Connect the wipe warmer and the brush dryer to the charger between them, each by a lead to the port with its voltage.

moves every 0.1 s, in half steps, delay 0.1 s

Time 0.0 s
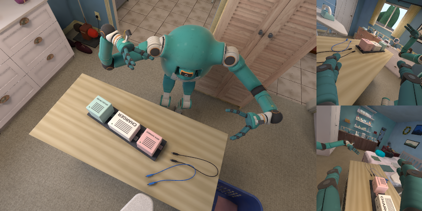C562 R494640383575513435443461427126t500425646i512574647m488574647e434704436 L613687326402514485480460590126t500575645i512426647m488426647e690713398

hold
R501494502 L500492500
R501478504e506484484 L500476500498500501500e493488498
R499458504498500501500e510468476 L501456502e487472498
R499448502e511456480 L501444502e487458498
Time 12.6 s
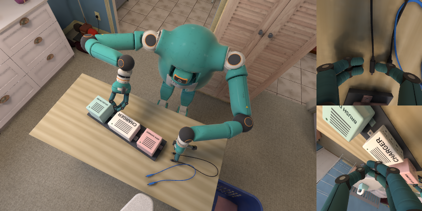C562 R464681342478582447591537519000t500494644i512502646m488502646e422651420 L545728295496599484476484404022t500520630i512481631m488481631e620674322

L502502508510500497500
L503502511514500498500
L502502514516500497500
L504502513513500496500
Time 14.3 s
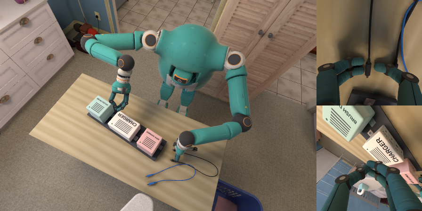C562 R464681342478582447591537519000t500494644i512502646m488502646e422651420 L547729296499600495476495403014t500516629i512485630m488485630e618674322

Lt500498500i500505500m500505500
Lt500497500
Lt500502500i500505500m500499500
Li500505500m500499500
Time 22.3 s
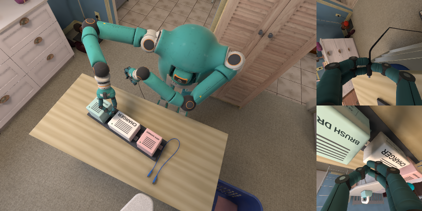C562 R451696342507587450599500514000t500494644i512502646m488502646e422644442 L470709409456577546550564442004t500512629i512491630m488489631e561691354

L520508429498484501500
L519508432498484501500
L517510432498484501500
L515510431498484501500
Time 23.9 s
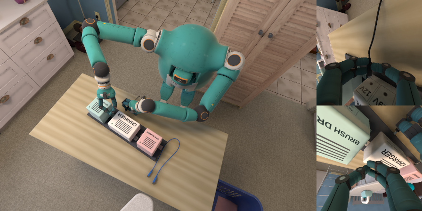C562 R451696342507587450599500514000t500494644i512502646m488502646e422644442 L470718359444577532563564455004t500512629i512491630m488489631e574692342

L500500500
L500502500500500500500
hold
hold
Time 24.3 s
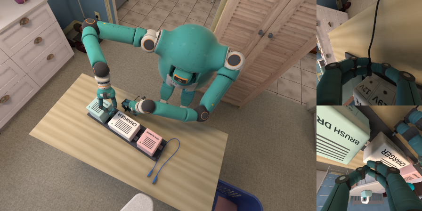C562 R451696342507587450599500514000t500494644i512502646m488502646e422644442 L470718358444576531562564455004t500512629i512491630m488489631e575692342

hold
hold
hold
hold
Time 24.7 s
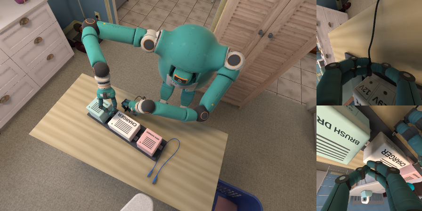C562 R451696342507587450599500514000t500494644i512502646m488502646e422644442 L470718358444576531562564455004t500512629i512491630m488489631e575692342

hold
hold
hold
hold
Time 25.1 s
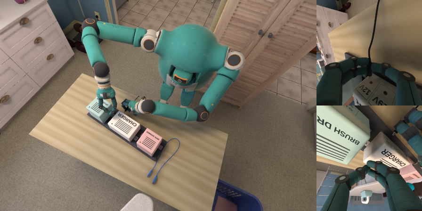C562 R451696342507587450599500514000t500494644i512502646m488502646e422644442 L470718358444576531562564455004t500512629i512491630m488489631e575692342

hold
hold
hold
hold
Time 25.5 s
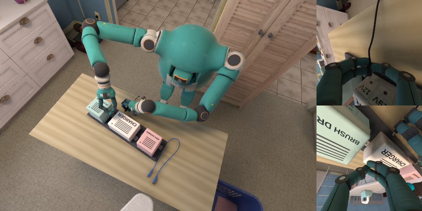C562 R451696342507587450599500514000t500494644i512502646m488502646e422644442 L470718358444576531562564455004t500512629i512491630m488489631e575692342

hold
hold
hold
hold
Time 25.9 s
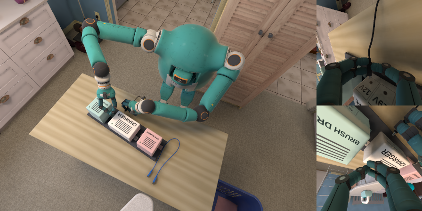C562 R451696342507587450599500514000t500494644i512502646m488502646e422644442 L470718358444576531562564455004t500512629i512491630m488489631e575692342

hold
hold
hold
hold
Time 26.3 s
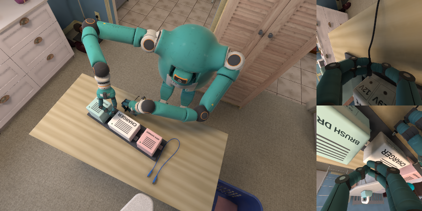C562 R451696342507587450599500514000t500494644i512502646m488502646e422644442 L470718358444576531562564455004t500512629i512491630m488489631e575692342

hold
hold
hold
hold
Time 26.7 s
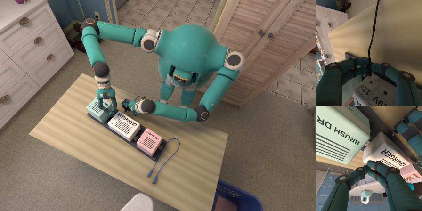C562 R451696342507587450599500514000t500494644i512502646m488502646e422644442 L470718358444576531562564455004t500512629i512491630m488489631e575692342

hold
hold
hold
hold
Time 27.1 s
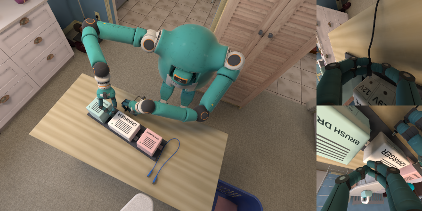C562 R451696342507587450599500514000t500494644i512502646m488502646e422644442 L470718358444576531562564455004t500512629i512491630m488489631e575692342

hold
hold
hold
hold
